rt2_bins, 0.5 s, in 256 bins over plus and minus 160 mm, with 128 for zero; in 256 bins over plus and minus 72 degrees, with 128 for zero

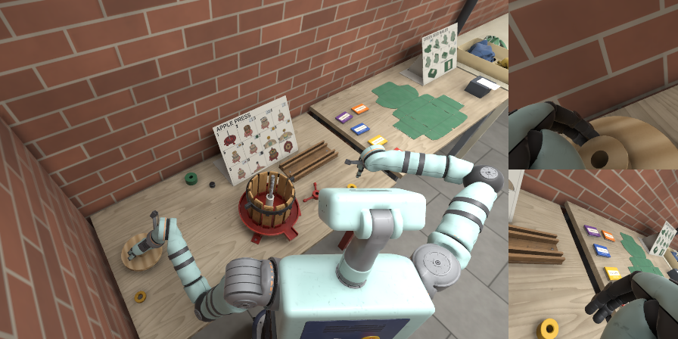R 531 -215 242, 0 0 -100, 92 -39 0, 40, tips 13 13 104, 17 66 106, 4 65 105. L 297 636 63, 32 30 -90, 67 -74 0, 46, tips 13 -10 105, 18 -69 105, 3 -69 105. Base. Camera -179 249 1092, 64 -4 -76, -3 -100 3

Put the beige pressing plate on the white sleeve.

0 128 128 128 128 128 128 129 128 128 128 128 128 128 128 128 128 175 64 184 128 127 63 156 128 128 128 128 128 128 128 128 128 128 128 128
